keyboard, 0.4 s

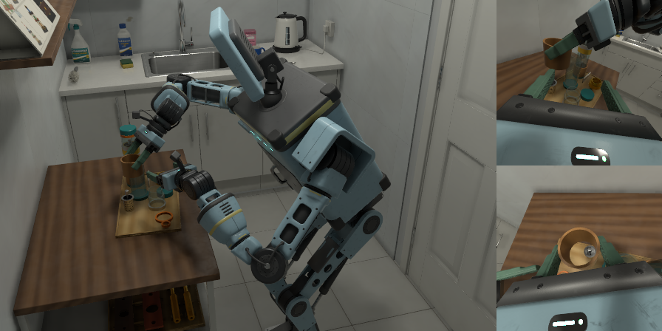R -401 743 1429, -61 66 -43, -57 0 82, 67. L -291 758 1391, -63 16 76, 77 2 64, 88. Base. Camera 939, -1 47 88, 100 2 0

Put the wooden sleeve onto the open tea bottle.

R> a11 r20 w75 e3 x7 L> a45 f14 w53
